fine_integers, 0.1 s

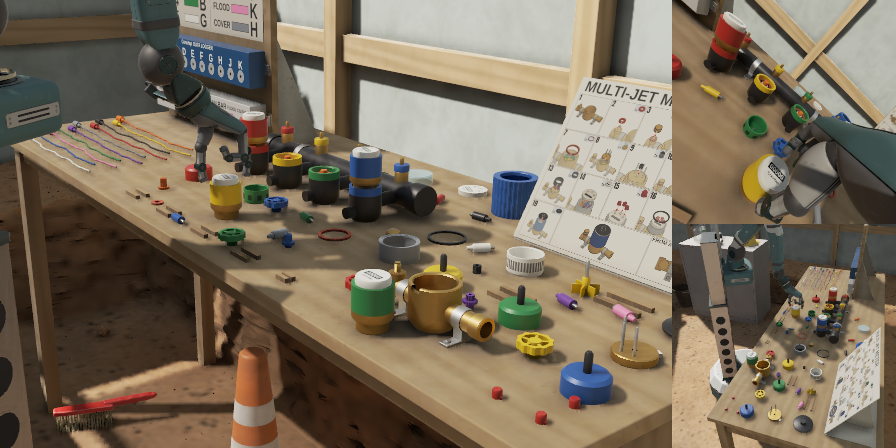R 392 -233 85, 0 0 -100, 80 -61 -1, 46, tips 15 5 124, 15 89 126, 6 43 74. Base. Camera -943 -1023 504, 87 37 -32, 39 -92 1
39154,-23296,8478,-28107,-13914,25,4589,1497,510,12430,1467,8869,12554,623,4330,7421,0,0,0

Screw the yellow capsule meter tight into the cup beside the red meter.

39145,-23451,6944,-28126,-13920,26,4601,1462,459,12434,1473,8902,12545,625,4316,7426,4,0,4
